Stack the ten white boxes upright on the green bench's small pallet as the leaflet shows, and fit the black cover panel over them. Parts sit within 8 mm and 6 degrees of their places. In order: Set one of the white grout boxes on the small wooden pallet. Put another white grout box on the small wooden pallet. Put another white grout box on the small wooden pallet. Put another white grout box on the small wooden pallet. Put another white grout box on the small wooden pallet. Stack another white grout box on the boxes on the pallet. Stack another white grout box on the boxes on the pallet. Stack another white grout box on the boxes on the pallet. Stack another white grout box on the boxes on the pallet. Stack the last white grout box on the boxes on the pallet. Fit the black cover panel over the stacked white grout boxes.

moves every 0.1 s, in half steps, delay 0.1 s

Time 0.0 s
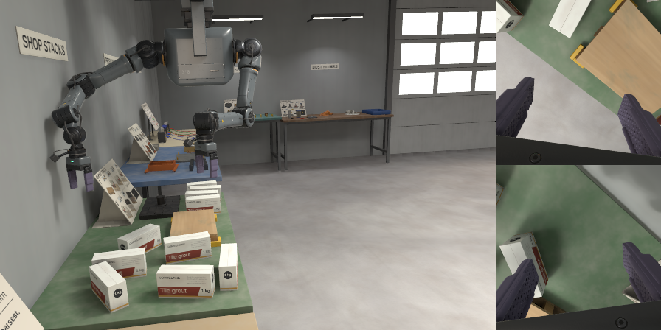C513 R330604616501600497416502554094e314504683 L456595620500600500440500580094e493547702

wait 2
L504502499500502500500
L508504497498508498500
L513506496497512496500
L519508494495516497500
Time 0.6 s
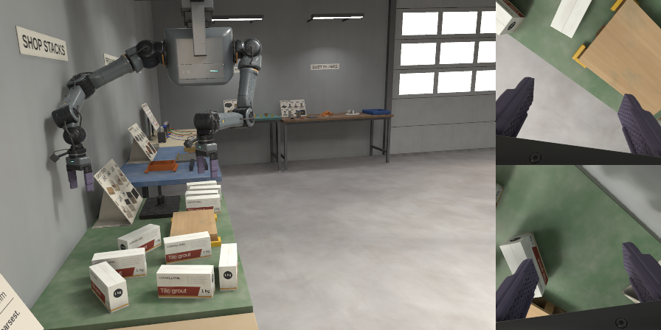C513 R330604616501600497416502554094e314504683 L458596619501600499444501583094e494547702

L525510491495520497500
L529510491495526495500
L533512490493532493500
L539514489492534491500
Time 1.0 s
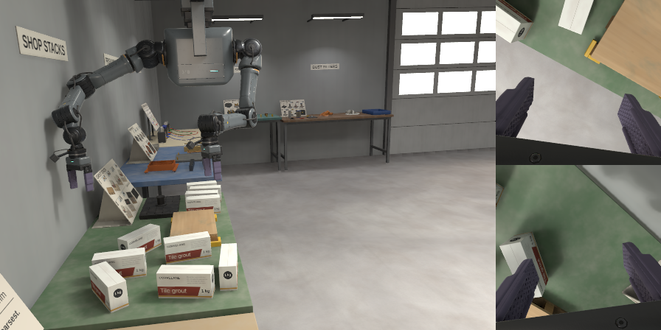C513 R330604616501600497416502554094e314504683 L463598617503600495459506591094e497547703

L544514486492538489500
L548514485492544489500
L550514487492548487500
L554514486493552483500e534504508
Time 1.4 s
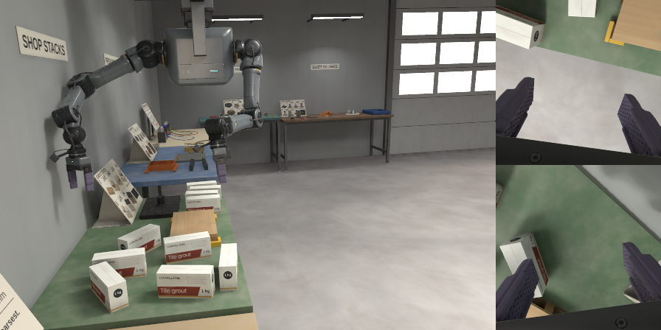C513 R330604616501600497416502554094e314504683 L473601614509599487491514599094e504549704

L556514486494556481500e534502510
L558512485494558481500e541502513
L563512486494562479500e546500516
L565510486495566474500e548500516
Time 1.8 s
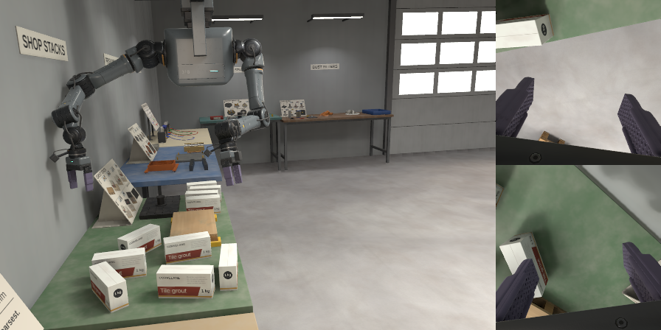C513 R330604616501600497416502554094e314504683 L486604611515596476536517592094e512549707

L563508486497568472500e550498515
L565506488499570470500e550496517
L565504490500570467500e550492519
L563502490500574465500e552492519
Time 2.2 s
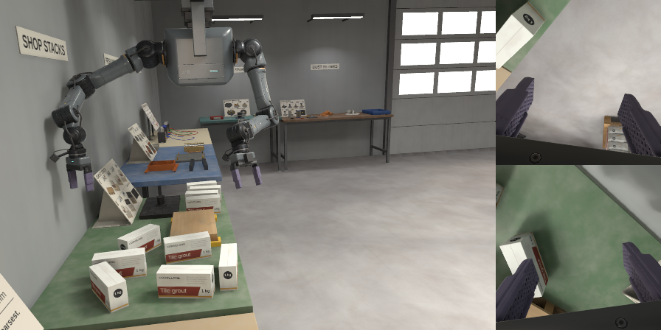C513 R330604616501600497416502554094e314504683 L501606608520592465580505559094e523549710

L562502493501576463500e553490521
L562500495503576461500e552488519
L558496495505576458500e552484519
L557496498504576457500e552482519
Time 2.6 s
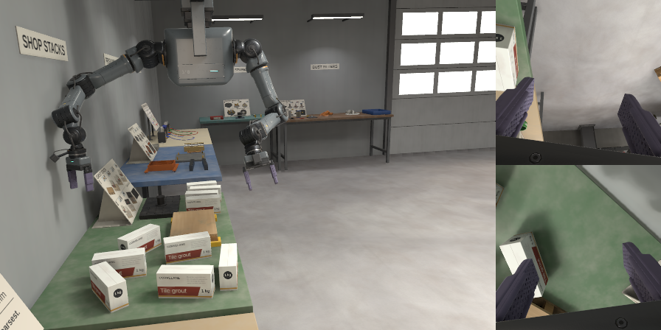C513 R330604616501600497416502554094e314504683 L514606607522586454597477505094e535546715

L553496500506578456500e553480521
L551494503508576454500e551478521
L548492505506576454500e549476522
L544492508508576454500e549474522
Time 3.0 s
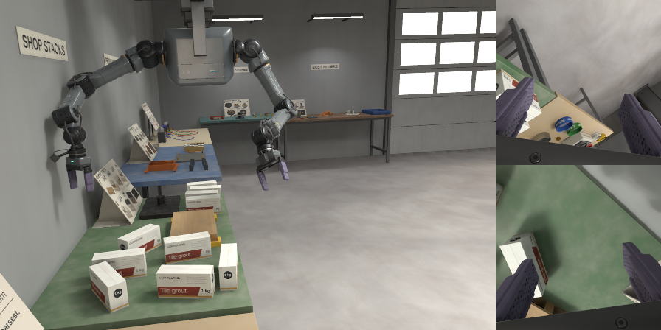C513 R330604616501600497416502554094e314504683 L526604607521581445570448451094e546542719

L542492509507574452500e546474518
L538492509508572454500e544472518
L535492514508570454500e542470519
L533490514506568456500e540470519
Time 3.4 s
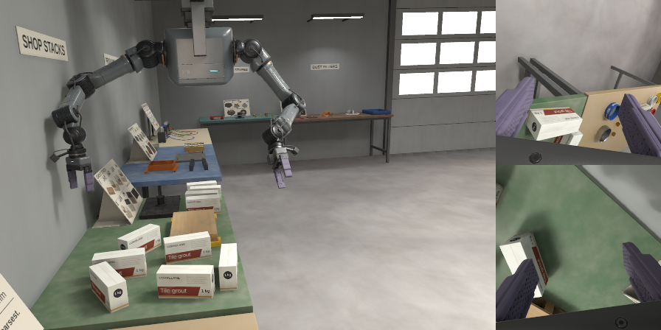C513 R330604616501600497416502554094e314504683 L535603609516578439510437423094e557536723

L529492515506566456500e538470517
L528492517507564458500e535470516
L524492518507560460500e531468515
L524492518505558460500e529468513
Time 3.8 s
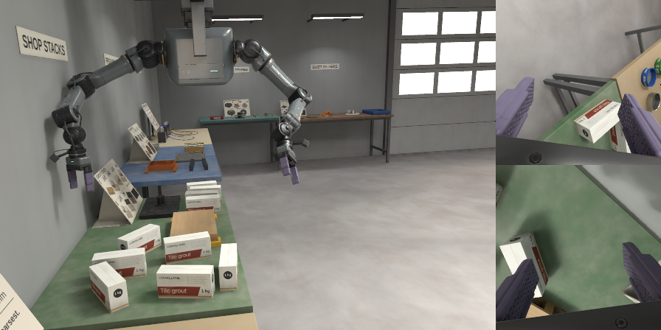C513 R330604616501600497416502554094e314504683 L542601613510576436452447430094e566529727

L522494518505556462500e529470513
L518494521504552467500e527472513
L516492519503548471500e523472512
L515492518503544471500e520474509
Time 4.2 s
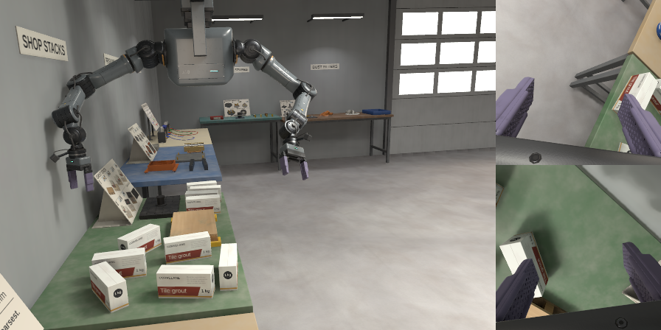C513 R330604616501600497416502554094e314504683 L546599617504576436415468457094e572522730

L513494518503542473500e518476507
L511496518504538477500e516478507
L511496514503532481500e513480506
L508496513503528483500e513482504
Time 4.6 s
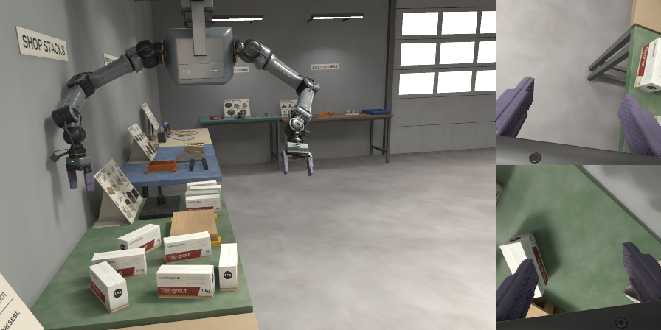C513 R330604616501600497416502554094e314504683 L549598621499578437401489488094e577516732

L506496511501524486500e511484504
L506496509500520490500e507488505
L504498509501514492500
L503500506501510494500
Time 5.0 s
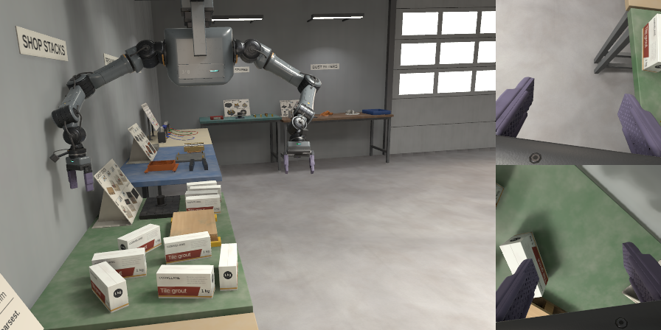C513 R330604616501600497416502554094e314504683 L551597623496578438400498503094e578513733

L500500502501506496500
hold
hold
hold
R514504499496500503486
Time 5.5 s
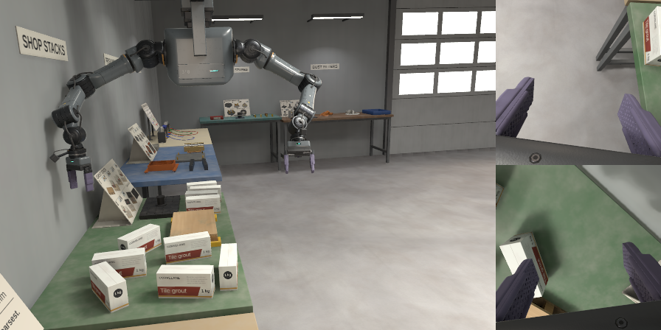C513 R330604616501600497416502554094e314504683 L551597624496579439400500506094e579512733

R532510498491500506500
R553518498484500511500
R568524496479500516500
R584528495475500517500
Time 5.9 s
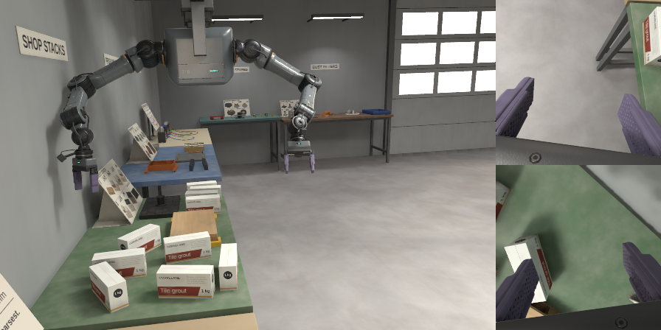C513 R336606615496599490416502554089e314505684 L551597624496579439400500506094e579512733

R596530493471498520500
R599530494471498520500
R597528494471500520500
R591530496471500520500
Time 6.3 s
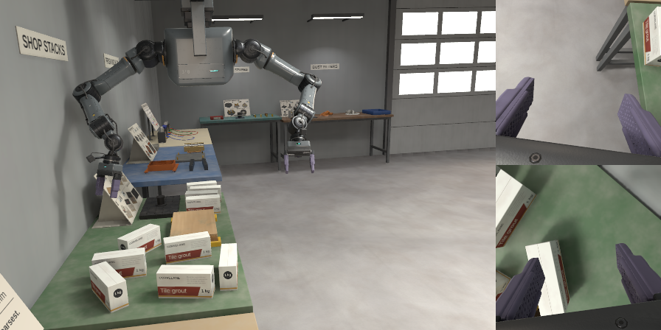C513 R357613614482594470415501553080e320514685 L551597624496579439400500506094e579512733

R587532496473500517500
R567534498478500514500
R546536498484498511500
R526530497491498506500
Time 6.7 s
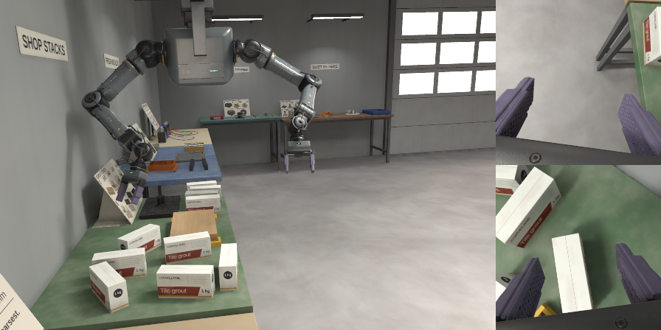C513 R375620614470583453416500554080e330524681 L551597624496579439400500506094e579512733

R512522498
R502514500498500500500
hold
hold
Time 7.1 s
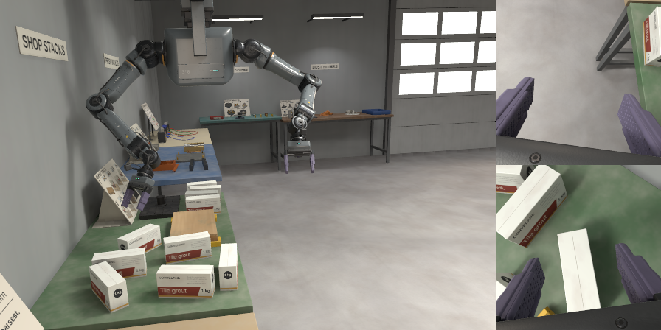C513 R378625613468580450416500553080e335526678 L551597624496579439400500506094e579512733

hold
R503514495
R505530493
R508546490500498500500
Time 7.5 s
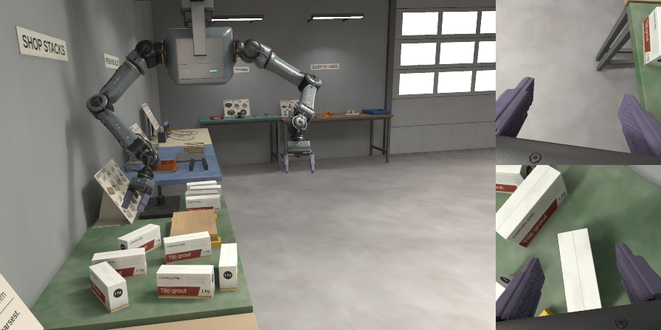C513 R379628613468580449415500553080e335526677 L551597624496579439400500506094e579512733

R508558490
R508560490
R507552495
R502538498
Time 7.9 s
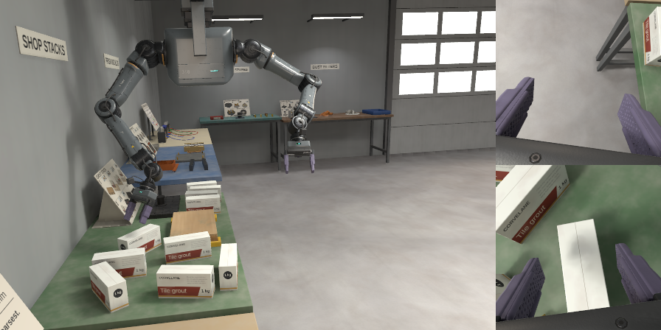C513 R381640610469580449415500553080e344531675 L551597624496579439400500506094e579512733

R500526500
hold
hold
R498500500
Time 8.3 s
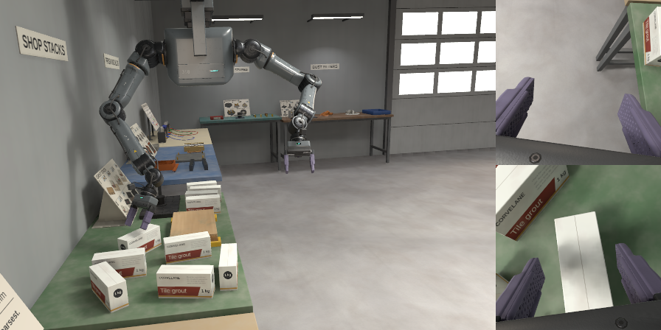C513 R381644610469580449415500553080e349534675 L551597624496579439400500506094e579512733

hold
hold
hold
R500520500
R500540500
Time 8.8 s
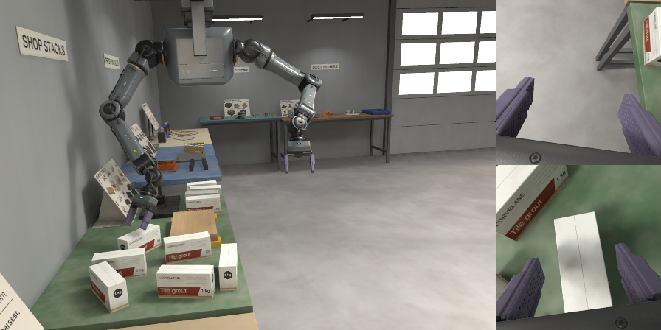C513 R381645610469580449415500553080e349534675 L551597624496579439400500506094e579512733

R503552504
R500556502
R500546500
R500530500500500500469
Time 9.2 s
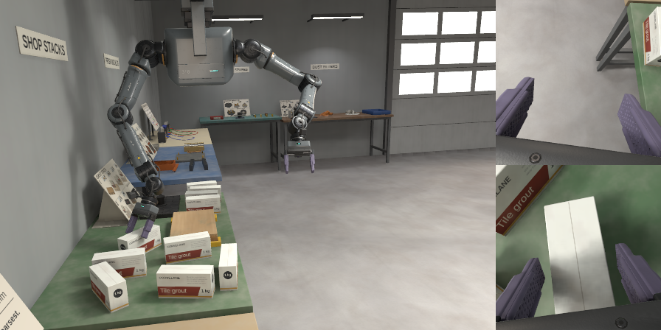C513 R381656610469580449415500553080e359538675 L551597624496579439400500506094e579512733

R500518500
R500510500
R500504500
hold
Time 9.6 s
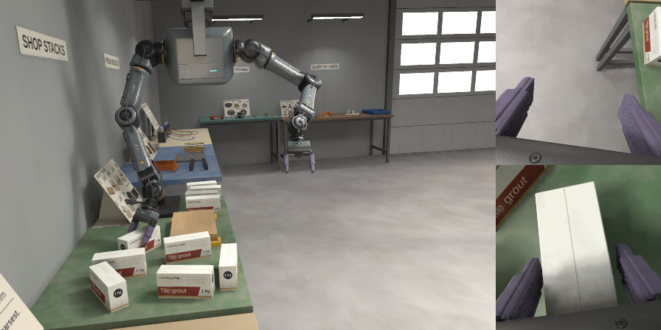C513 R381660610469580449415500553080e365541676 L551597624496579439400500506094e579512733

hold
hold
hold
hold
R502484500
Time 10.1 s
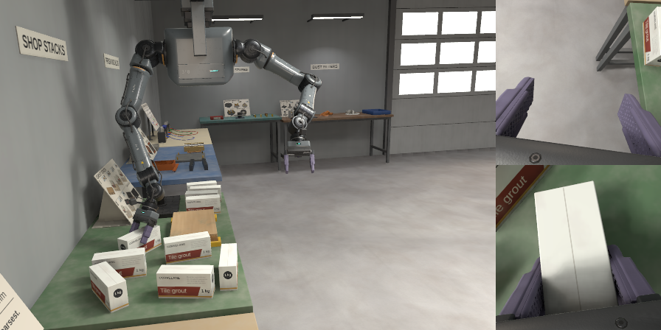C513 R381660610468580449415500553062e365541676 L551597624496579439400500506094e579512733

R502466502500498500500
R506442501500496500500
R518422507500490500500
R540420521498480500500
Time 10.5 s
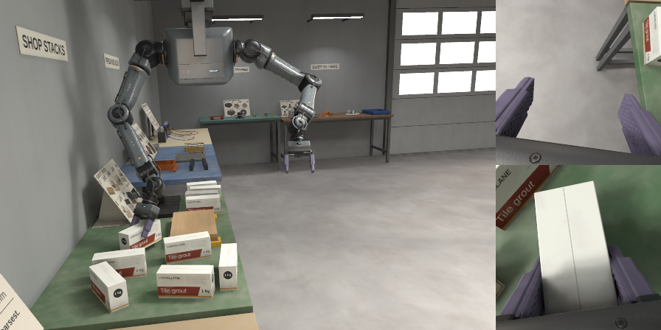C513 R382652612470581449414499550062e357538676 L551597624496579439400500506094e579512733

R559432536498472500500
R569454546500468500500
R572472548500466500500
R572486548500464500500
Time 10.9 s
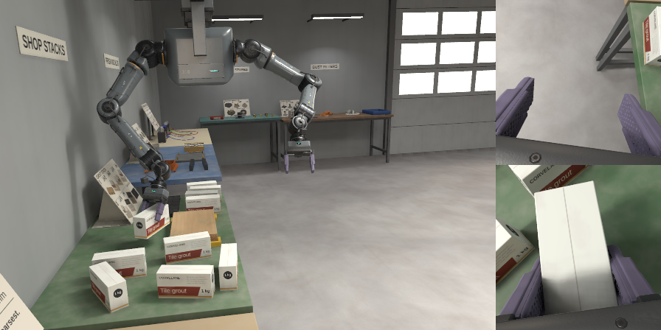C513 R395640621482580443405499530062e346531673 L551597624496579439400500506094e579512733

R574494549500464500500
R570496550500466500500
R566494547500468500500
R554494539500474500500
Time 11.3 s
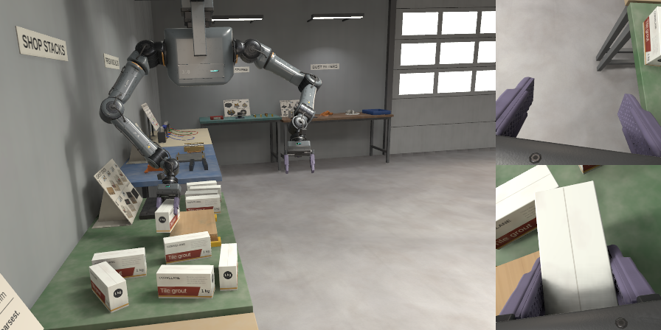C513 R411640632498580440400499503062e350530669 L551597624496579439400500506094e579512733

R544496531502478500500
R530496521502484500500
R519494513500490498500
R509494506
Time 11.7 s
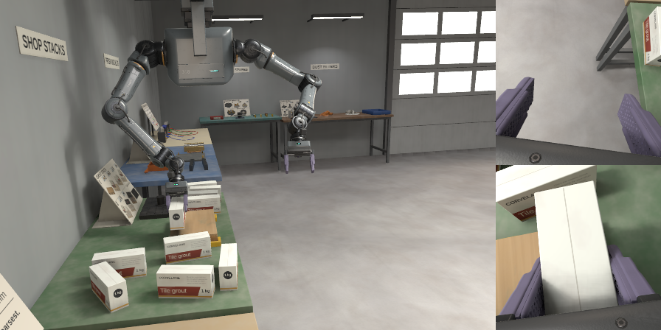C513 R420640638507580441401500488062e354531667 L551597624496579439400500506094e579512733

hold
hold
hold
R497504507
R498512511498502500500
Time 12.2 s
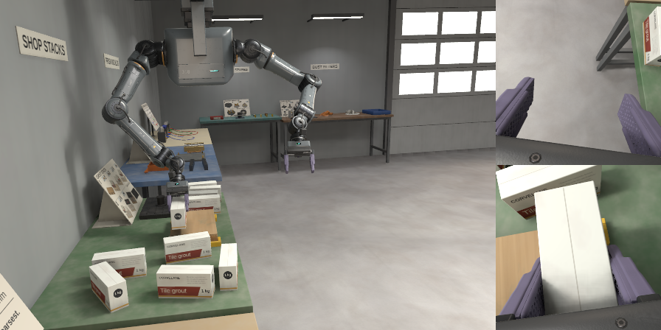C513 R421640639508580441401500487062e355531667 L551597624496579439400500506094e579512733

R499518508
R500520502500500500500
R498516498
R498518500500500500518
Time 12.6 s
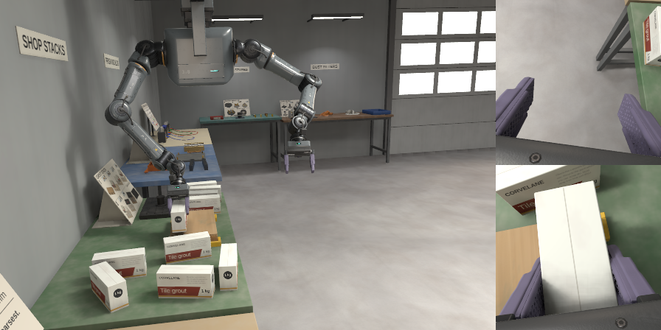C513 R420644640508580440401500487062e357533668 L551597624496579439400500506094e579512733

R500510500
R500500500
R500500500
hold
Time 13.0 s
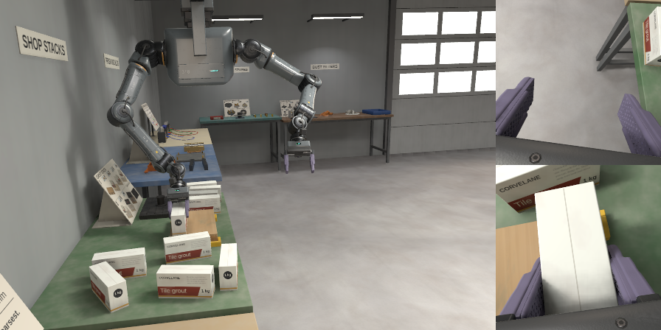C513 R420647640508579440401500487066e359535669 L551597624496579439400500506094e579512733

hold
hold
hold
R498484500
R498466500
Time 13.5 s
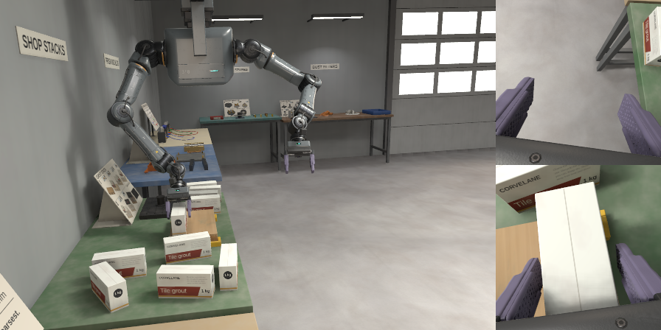C513 R420647640508580440401500487080e359535669 L551597624496579439400500506094e579512733

R490446492
R483432483500498500500
R465430464
R448434449500498500500 L500500500
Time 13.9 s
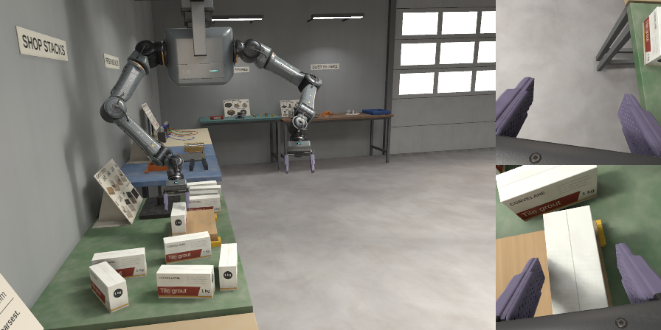C513 R418636638508580440401500487080e351528666 L551597624496579439400500506094e579512733

R436440441500496500500
R434446437
R431450435500498500500e441440499
R431454435500496500500e447440502
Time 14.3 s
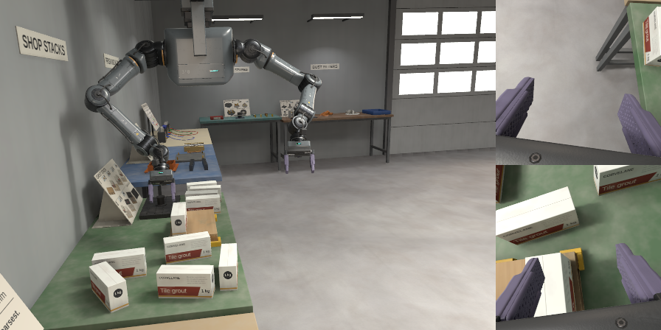C513 R405622626509580440401500485080e336515664 L551597624496579439400500506094e579512733

R429456436
R429458436500498500500
R429458434498496500500
R429458434
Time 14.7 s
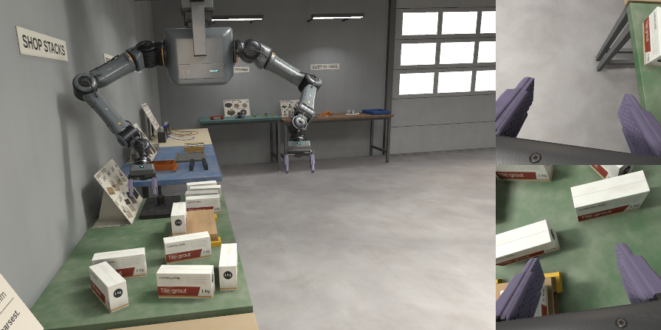C513 R389612611510580440401500483080e325503666 L551597624496579439400500506094e579512733

R429456434500498500500
R431456433500496500500
R429456434500496500500
R429458434
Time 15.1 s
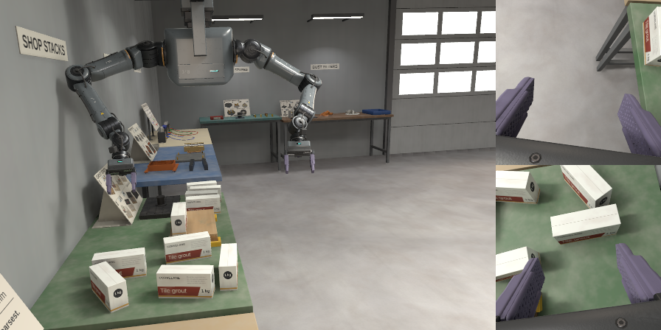C513 R374602596512579440402500480080e318493669 L551597624496579439400500506094e579512733

R431458435500498500500e488466502
R429458436500496500500
R432458437500496500500
R436462441
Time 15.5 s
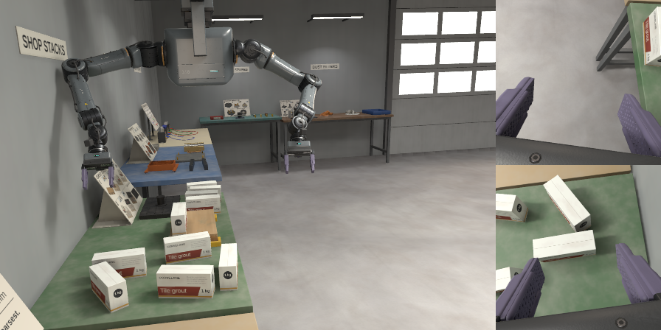C513 R358593582514579440403500477080e315487670 L551597624496579439400500506094e579512733

R448466449500498500500
R458474461
R469482473
R480488481498498500500
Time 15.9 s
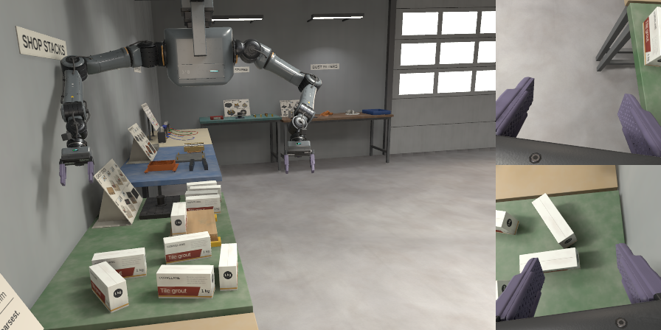C513 R346585571515579441403500476080e315484669 L551597624496579439400500506094e579512733

R490494490
R498498498500500500500
hold
hold
